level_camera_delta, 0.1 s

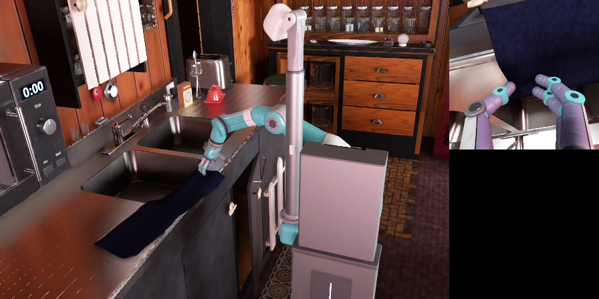R -142 911 1637, -37 92 13, -53 -9 -85, 24, tips 0 -19 122, 10 21 123, -10 17 123. Camera 1839, -3 45 89, 100 7 0

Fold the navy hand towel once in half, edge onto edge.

R500507500500500499495t500503500i500499500m500495500
